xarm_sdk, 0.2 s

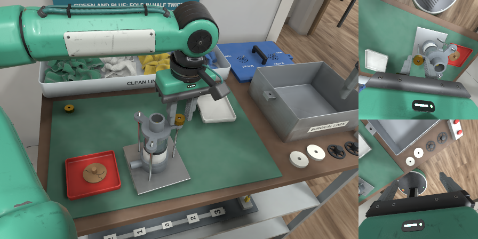R 571 -221 259, 0 0 -100, 0 -100 0, 110. L 486 194 178, 0 -1 -100, -53 85 0, 32. Base. Camera 77 190 591, 70 1 -72, 13 -98 12
right.set_servo_cartesian([570.7, -220.5, 259.1, 179.9, 0.1, -0.1])
right.set_gripper_position(850)
left.set_servo_cartesian([486.3, 193.6, 178.2, -179.8, -0.4, -148.2])
left.set_gripper_position(248)
base.move(0.0, 0.0, 0.0)

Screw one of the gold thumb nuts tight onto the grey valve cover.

right.set_servo_cartesian([570.7, -220.6, 259.3, 180.0, 0.1, 0.0])
left.set_servo_cartesian([485.9, 193.4, 178.4, -179.9, -0.4, -120.2])
base.move(0.0, 0.2, 0.0)
